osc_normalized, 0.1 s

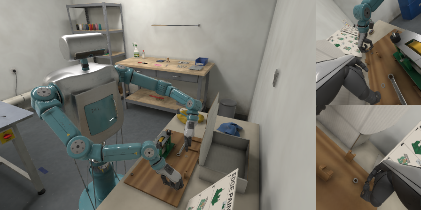R 642 -62 23, 0 0 -100, 99 13 0, 4, tips 18 33 107, 19 58 108, 6 45 65. L 600 168 93, 0 0 -100, -38 93 0, 46, tips 15 -5 123, 15 -87 122, 7 -44 74. Base. Camera 906 -539 721, -52 73 -45, 82 57 -2

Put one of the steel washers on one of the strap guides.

[-0.068, 0.058, 0.081, -0.007, 0.000, 0.067, 0.99, 0.000, 0.000, 0.000, 0.000, 0.000, 0.000, 0.000, 0.000, 0.000, 0.000, -0.001, -0.090, 0.000, 0.000, 0.000, 0.35, 0.003, -0.024, -0.029, 0.003, 0.029, -0.020, 0.000, 0.000, 0.000, 0.000, 0.000, 0.000]
